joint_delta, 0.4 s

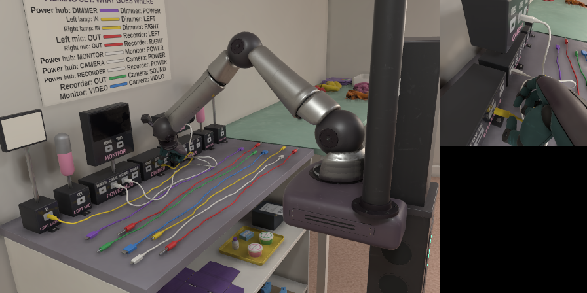R joints 11 56 22 80 95 -53 -21, 713 -85 52, 51 0 -86, 0 -100 0, 8, tips 18 31 107, 18 64 108, 7 44 74, -10 40 66, -21 39 60. Torso joints 622. Base. Camera -188 905 519, 53 -80 -30, -84 -54 -5

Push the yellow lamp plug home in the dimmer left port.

R498517495495491506507499t500500500i500500500m500500500r500500500l500500500 B500500500
